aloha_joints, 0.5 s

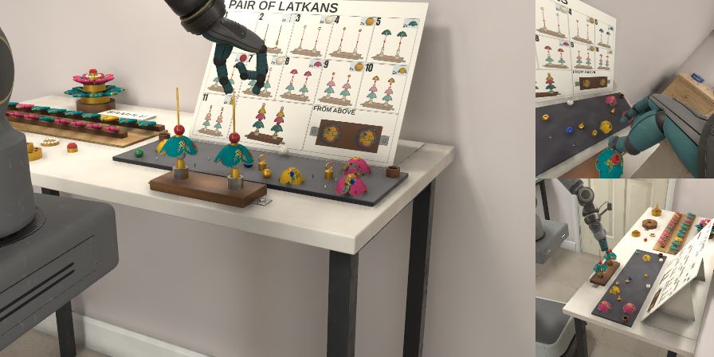R joints -13 6 -23 123 -47 26 102, 483 -119 162, 28 14 -95, 39 -92 -2, 16, tips 13 19 104, 13 60 106, 6 37 62. Torso joints 464. Camera -422 -512 344, 89 35 -31, 36 -93 0
[-0.222, 0.096, -0.400, 2.140, -0.822, 0.457, 1.777, 0.20, 0.013, 0.019, 0.104, 0.013, 0.060, 0.106, 0.006, 0.037, 0.062, 0.464]

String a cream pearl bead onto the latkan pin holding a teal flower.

[-0.092, 0.621, -0.294, 1.637, -0.573, 0.386, 1.600, 0.20, 0.013, 0.019, 0.104, 0.013, 0.060, 0.106, 0.006, 0.037, 0.062, 0.464]
